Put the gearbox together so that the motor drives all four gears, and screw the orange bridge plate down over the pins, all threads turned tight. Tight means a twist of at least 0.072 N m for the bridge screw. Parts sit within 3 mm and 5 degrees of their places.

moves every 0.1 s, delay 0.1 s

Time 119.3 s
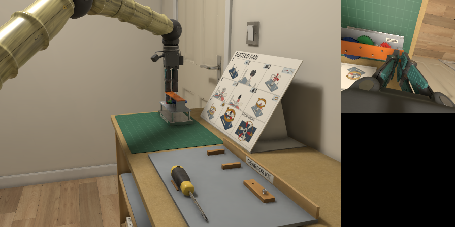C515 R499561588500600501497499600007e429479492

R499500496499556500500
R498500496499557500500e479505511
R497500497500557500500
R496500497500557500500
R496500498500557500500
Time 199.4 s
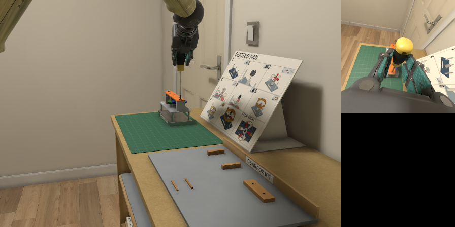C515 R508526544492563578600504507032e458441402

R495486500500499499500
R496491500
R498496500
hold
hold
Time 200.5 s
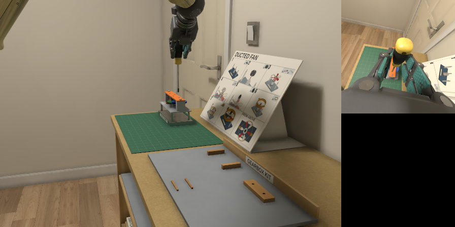C515 R505520548486564575599503516032e455440406

R494497538497475499500
R492498542498472500500
R493499541500472501500
R492499538502474502500
R493500532504477503500
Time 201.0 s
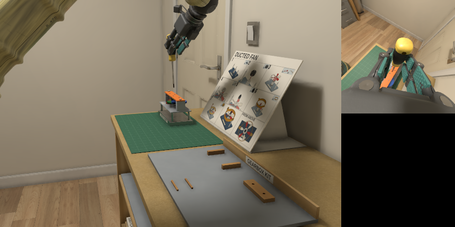C515 R502519568454568558580504559032e465454431

R494502528505481503500
R495502523505485503500
R495502519504489503500
R496501513503493502500
R497501508502496501500
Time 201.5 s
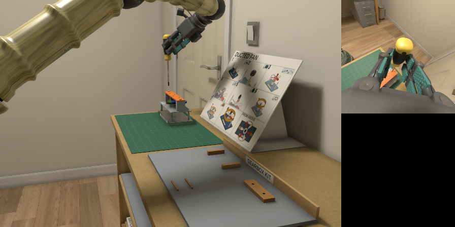C515 R499520581436562545559502581032e471474452

R499500504
hold
R499499500
hold
hold
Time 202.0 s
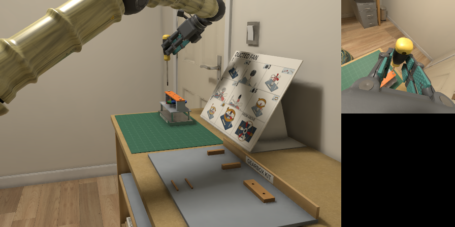C515 R499520583434561545557502582032e472478456

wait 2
R501503502
R503506503
R503508504
R502507503
R500506502
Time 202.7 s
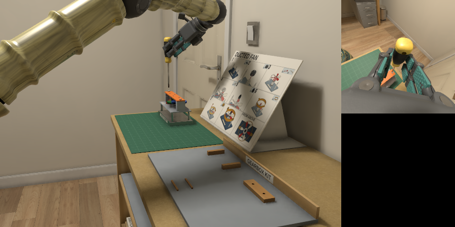C515 R500523584434561545557502582032e472480457

R499505502
R499506502
R499506501
R498504500
R498502500
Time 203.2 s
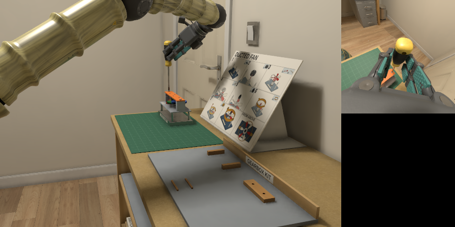C515 R500527585434561545557502582032e473481458

hold
R499502501499500501500
hold
hold
R498502499500504500500
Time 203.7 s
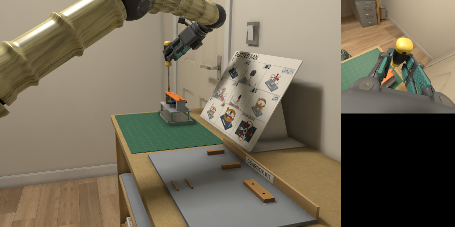C515 R500527585435561545558502582032e473481458

R498502499499508500500
R498503498499512500500
R498503498499514501500
R497503498499514501500
R497503498498514501500
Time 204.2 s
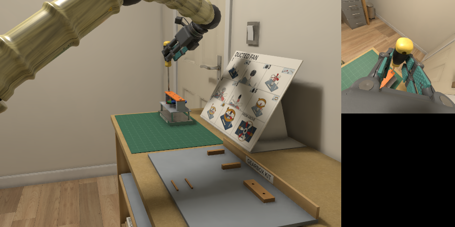C515 R499527584444560557572500569032e472473450

R497503499498514501500
R497504499498514501500
R497504498498515501500
R497504499498515502500
R497504499497515502500
